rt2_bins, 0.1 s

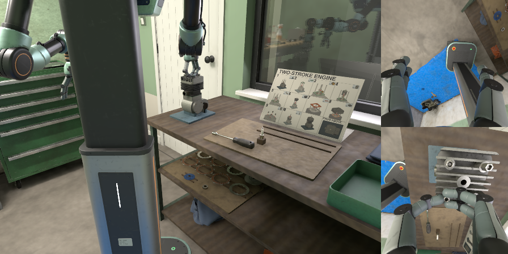R 594 -222 240, 0 0 -100, 79 -62 0, 0, tips 0 -9 130, 12 5 130, -12 7 131. L 277 253 239, 0 0 -100, 0 -100 0, 126, tips 0 75 145, 12 -74 147, -12 -74 147. Base. Camera -784 -250 540, 92 3 -40, 2 -100 -2

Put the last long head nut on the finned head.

0 129 128 128 128 128 84 255 128 128 128 128 128 128 128 128 128 128 128 128 128 128 128 0 128 128 128 128 128 128 128 128 128 128 128 128
